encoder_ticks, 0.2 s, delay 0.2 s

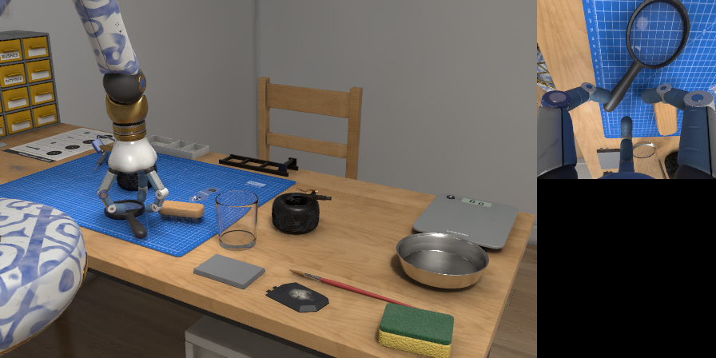R joints -54 44 5 108 -7 26 48, 302 387 46, 2 4 -100, 96 27 3, 46, tips 0 -31 133, 26 15 132, -27 15 133. Torso joints 538. Camera 304 -654 483, 23 91 -35, 97 -24 0
1437,2549,2105,3275,1968,2341,2593,46,0,-31,133,26,15,132,-27,15,133,538

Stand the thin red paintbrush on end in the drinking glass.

1570,2447,2151,3295,1958,2436,2437,39,0,-29,132,22,13,130,-22,13,131,538
